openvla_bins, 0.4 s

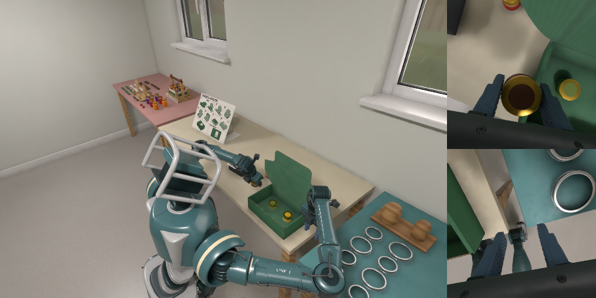R 366 342 1050, 5 85 53, 50 44 -74, 44. L 170 172 1339, 33 49 81, 70 45 -56, 47. Base. Camera 1829, -8 -83 -55

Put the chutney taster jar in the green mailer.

128 128 128 128 128 128 101 158 172 73 95 149 153 87 128 128 128
